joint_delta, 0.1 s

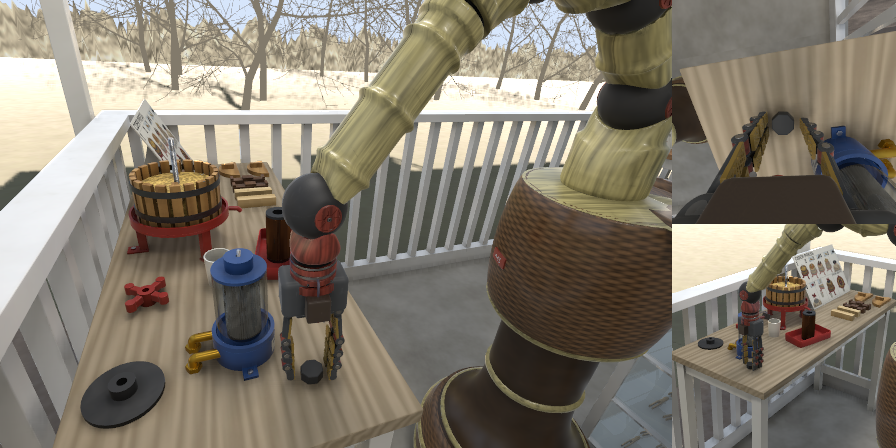R joints -29 45 29 67 0 39 -77, 627 326 30, -1 0 -100, 96 26 -1, 51. Torso joints 262. Camera 609 735 492, -1 -89 -45, -100 -2 6

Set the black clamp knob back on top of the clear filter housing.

R500500500500500500500475
